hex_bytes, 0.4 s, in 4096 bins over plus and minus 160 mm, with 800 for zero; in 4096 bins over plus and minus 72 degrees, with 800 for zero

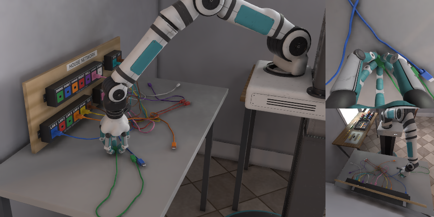R -156 689 1160, -4 98 18, 21 19 -96, 26, tips 0 -24 147, 14 -4 147, 12 16 146, -11 15 146, -14 -4 147. Base. Camera 707, 1 41 91, 100 -3 0

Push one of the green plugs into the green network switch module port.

7FF8086D08D27F8801FB98008CF76E6F08546FA7647237178A072B71C9078546FE800800800
